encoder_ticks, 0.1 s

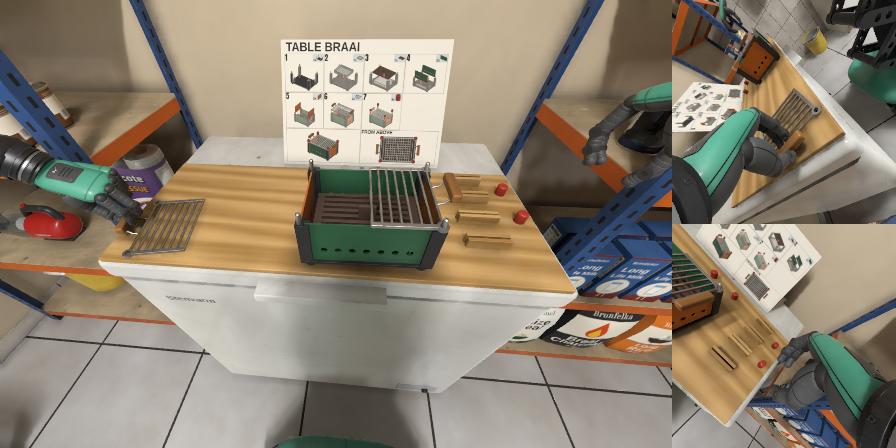R joints 116 85 -86 112 90 -72 15, 498 -343 195, 0 0 -100, 97 25 0, 36, tips 15 21 124, 24 73 125, 6 72 125, -10 41 65, -21 39 59. L joints 73 74 -61 62 128 -90 -108, 494 479 39, 20 -12 -97, 0 99 -12, 8, tips 19 -36 124, 23 -60 125, 6 -58 125, -10 -41 58, -21 -41 53. Torso joints 201. Base. Head 5 36. Camera 164 8 399, 69 8 -72, 9 -100 -2
3371,3010,1074,3323,3073,1226,2213,36,15,21,124,24,73,125,6,72,125,-10,41,65,-21,39,59,2880,2894,1350,2748,3503,1021,818,8,19,-36,124,23,-60,125,6,-58,125,-10,-41,58,-21,-41,53,201,0,0,2048,2109,2456

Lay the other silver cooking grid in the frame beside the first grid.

3371,3011,1074,3323,3073,1226,2213,36,15,21,124,24,73,125,7,73,125,-10,41,66,-21,40,59,2880,2895,1350,2748,3505,1020,818,0,23,-87,85,18,-28,107,4,-31,106,-11,-42,56,-21,-42,51,201,0,0,2048,2110,2456
